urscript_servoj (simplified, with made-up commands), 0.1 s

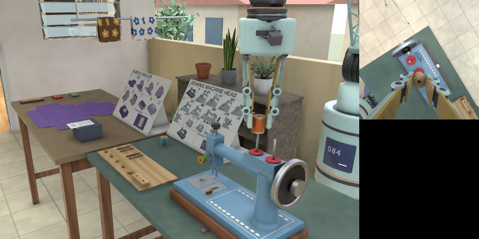R joints -8 26 105 0 49 138, 732 96 344, 0 0 -100, 76 -65 0, 33. Torso joints 164. Base. Camera 1348 634 610, -54 -78 -32, -82 57 -1
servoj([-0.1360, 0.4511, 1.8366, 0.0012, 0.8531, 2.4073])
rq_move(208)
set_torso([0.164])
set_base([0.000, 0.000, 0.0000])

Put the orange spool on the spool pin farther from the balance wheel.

servoj([-0.1361, 0.4548, 1.8400, 0.0006, 0.8466, 2.4082])
rq_move(222)
set_base([0.000, 0.000, -0.0001])
